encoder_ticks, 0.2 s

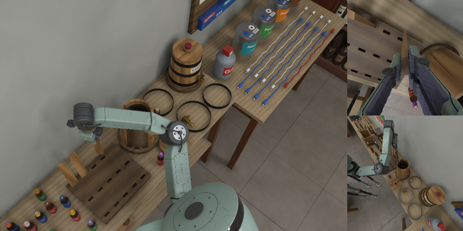R joints 19 114 -64 88 -71 116 20, 650 227 209, 11 -4 -99, 84 -53 11, 10. Torso joints 612. Base. Camera -23 193 1496, 46 -21 -86, -33 -94 6
2266,3346,1325,3054,1237,3363,2272,10,612,0,0,2048

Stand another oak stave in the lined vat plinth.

2309,3331,1350,3086,1239,3339,1943,0,612,0,0,2048
